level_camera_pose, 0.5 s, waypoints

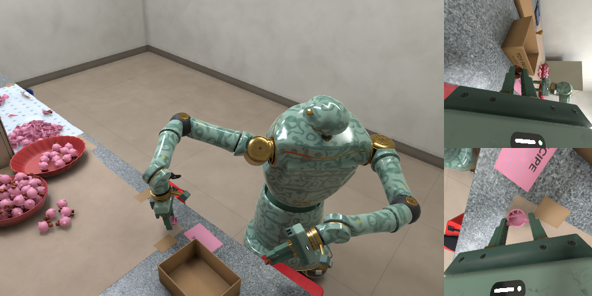R -155 916 830, 15 99 -1, -2 -1 -100, 43. L 174 842 628, -89 41 -21, -46 -84 28, 14. Camera 945, 2 58 81, 100 -3 0
R461729458515599499498499400043 L543711407411541479454416528014

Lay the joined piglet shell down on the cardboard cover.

R493718445540591487506483402033 L541708412410541482456415528000
